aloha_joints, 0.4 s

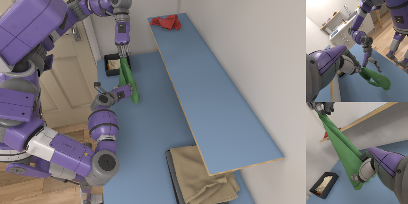R joints 80 32 -90 125 1 -50 135, 405 132 967, -1 86 -52, 100 1 0, 28, tips 15 25 125, 21 68 125, 4 68 125, -13 69 121. L joints 124 54 -80 99 129 -84 -52, 437 146 1152, 0 0 -100, 20 98 0, 0, tips 16 -41 125, 22 -52 126, 4 -49 127, -13 -47 122. Torso joints 451. Base. Camera 416 -625 1700, 13 64 -76, 97 -23 -3
[2.163, 0.934, -1.399, 1.719, 2.243, -1.463, -0.903, 0.00, 0.016, -0.041, 0.125, 0.022, -0.052, 0.126, 0.004, -0.049, 0.127, -0.013, -0.047, 0.122, 1.397, 0.555, -1.571, 2.187, 0.016, -0.873, 2.349, 0.29, 0.015, 0.025, 0.125, 0.021, 0.068, 0.125, 0.004, 0.068, 0.125, -0.013, 0.069, 0.121, 0.451, 0.000, 0.000, 0.000]

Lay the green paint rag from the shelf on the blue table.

[2.162, 0.934, -1.400, 1.719, 2.243, -1.462, -0.904, 0.00, 0.017, -0.058, 0.119, 0.020, -0.041, 0.122, 0.004, -0.043, 0.124, -0.013, -0.047, 0.122, 1.402, 0.586, -1.612, 2.135, 0.009, -0.752, 2.333, 0.29, 0.015, 0.026, 0.125, 0.021, 0.068, 0.125, 0.004, 0.068, 0.125, -0.013, 0.069, 0.121, 0.452, 0.000, 0.000, 0.000]
